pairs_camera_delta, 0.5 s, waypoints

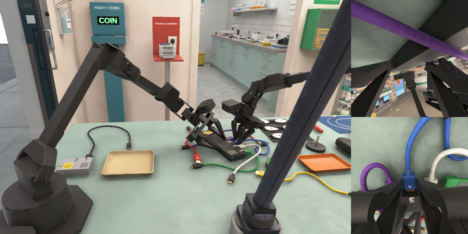R 227 85 855, -29 92 27, 39 37 -84, 19. L 157 89 823, 76 65 -5, 53 -56 64, 55. Camera 426, 1 -92 -38

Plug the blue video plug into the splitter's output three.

R: position x=-3 y=+1 z=-3 rotation rx=-0.2 ry=+0.2 rz=-0.2 grip=-4 | L: position x=+0 y=+0 z=+0 grip=-1
